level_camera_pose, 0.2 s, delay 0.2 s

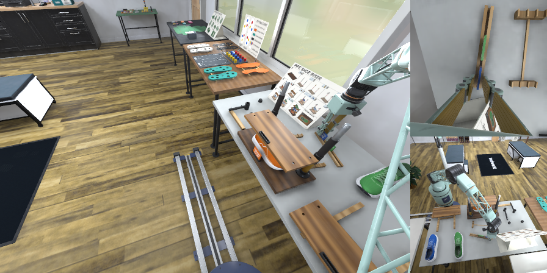R 737 680 658, 0 100 0, -100 0 0, 26. Base. Head 37 48. Camera 731, 0 74 67, 100 0 0
R684670415500600500400500500026 B500500500 E500500

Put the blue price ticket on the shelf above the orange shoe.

R684670415501600500400501500000
